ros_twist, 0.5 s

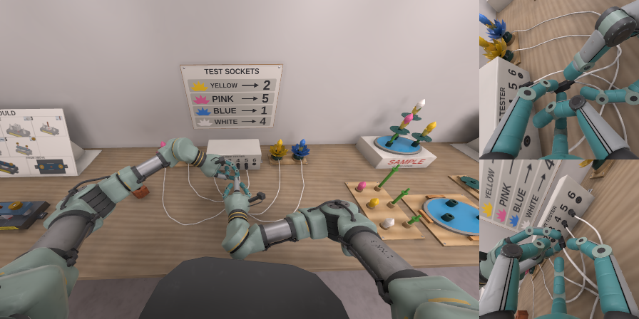R 519 56 936, 98 13 -16, -16 -3 -99, 31, tips 0 -24 146, 20 11 147, -21 12 147. L 559 70 931, 12 -76 -64, -99 -16 0, 19, tips 0 -28 102, 12 -3 148, -12 -2 148. Base. Head 5 42. Camera 109 9 1438, 74 6 -67, 9 -100 0

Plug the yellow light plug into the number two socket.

right_twist: {linear: {x: 0.016, y: 0.000, z: -0.011}, angular: {x: 0.01, y: 0.01, z: 0.02}}
right_gripper: {position: 0.015}
right_thumb: {thumb_x: 0.000, thumb_y: 0.013, thumb_z: 0.000}
right_index: {index_x: -0.012, index_y: -0.007, index_z: 0.000}
right_middle: {middle_x: 0.012, middle_y: -0.007, middle_z: 0.000}
left_twist: {linear: {x: 0.000, y: 0.000, z: 0.000}, angular: {x: 0.00, y: 0.00, z: 0.00}}
left_gripper: {position: 0.004}
left_thumb: {thumb_x: 0.000, thumb_y: 0.000, thumb_z: 0.000}
left_index: {index_x: 0.000, index_y: 0.000, index_z: 0.000}
left_middle: {middle_x: 0.000, middle_y: 0.000, middle_z: 0.000}
cmd_vel: {linear: {x: 0.000, y: 0.000}, angular: {z: 0.000}}
head: {pan: 0.00, tilt: 0.00}
